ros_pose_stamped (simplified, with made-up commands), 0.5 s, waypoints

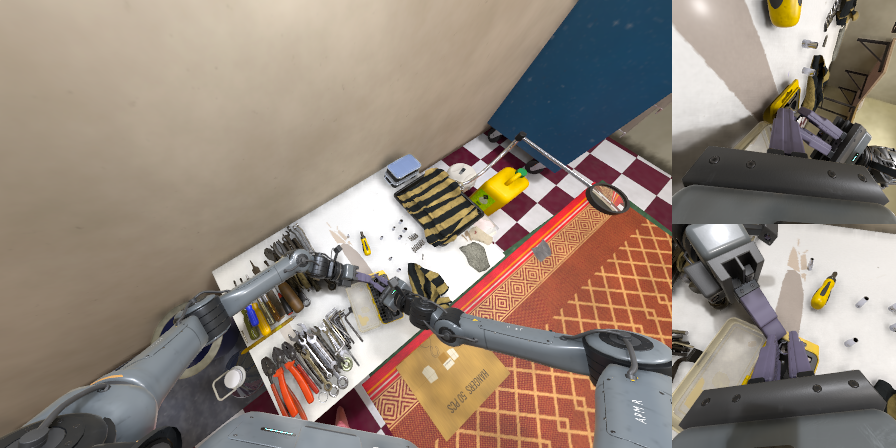R 386 -115 53, 48 57 -67, 84 -51 17, 16. L 391 -86 35, 2 -87 -49, 1 -49 87, 0. Base. Camera 220 8 881, 41 6 -91, 14 -99 0
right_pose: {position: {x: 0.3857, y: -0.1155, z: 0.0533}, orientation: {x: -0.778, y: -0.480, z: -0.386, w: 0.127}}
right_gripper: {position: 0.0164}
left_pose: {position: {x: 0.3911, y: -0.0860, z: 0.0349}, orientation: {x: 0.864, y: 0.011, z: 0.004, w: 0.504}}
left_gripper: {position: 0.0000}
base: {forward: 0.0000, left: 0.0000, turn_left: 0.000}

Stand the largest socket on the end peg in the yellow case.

right_pose: {position: {x: 0.3917, y: -0.1181, z: 0.0494}, orientation: {x: -0.802, y: -0.460, z: -0.334, w: 0.182}}
right_gripper: {position: 0.0002}
left_pose: {position: {x: 0.3884, y: -0.0825, z: 0.0262}, orientation: {x: 0.870, y: 0.011, z: 0.005, w: 0.493}}
left_gripper: {position: 0.0002}
